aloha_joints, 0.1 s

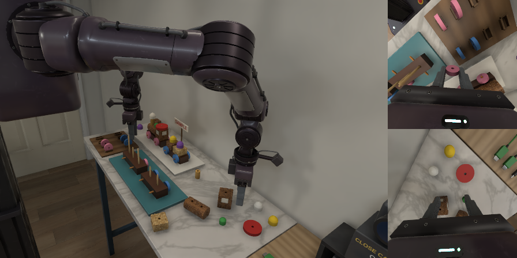R joints 92 48 -127 84 -55 5 -7, 500 -333 87, 0 -1 -100, -73 -69 0, 57. L joints 78 52 -111 110 -63 -17 106, 381 216 80, 1 0 -100, 63 77 0, 30. Torso joints 855. Base. Camera 10 -756 604, 53 73 -43, 82 -57 4
[1.365, 0.908, -1.933, 1.928, -1.108, -0.304, 1.858, 0.28, 1.611, 0.840, -2.211, 1.459, -0.967, 0.085, -0.116, 0.52, 0.855, 0.000, 0.000, 0.000]

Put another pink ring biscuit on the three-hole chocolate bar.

[1.327, 0.814, -1.891, 1.894, -1.141, -0.320, 2.084, 0.26, 1.611, 0.840, -2.211, 1.459, -0.967, 0.085, -0.117, 0.52, 0.855, 0.000, 0.000, 0.000]
